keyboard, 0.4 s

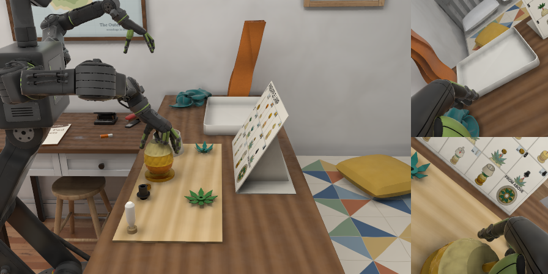R -162 535 1226, -9 100 -2, 99 9 -4, 96, tips 15 -12 123, 24 102 126, 6 107 125, -10 41 66, -22 39 59. L -302 306 1787, 0 100 0, -99 0 -11, 96, tips 15 12 123, 21 -106 124, 4 -106 125, -13 -107 122, -28 -104 102. Base. Camera 650, 0 38 93, 100 1 0

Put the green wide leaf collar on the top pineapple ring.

R> d6 r34 s7 e1
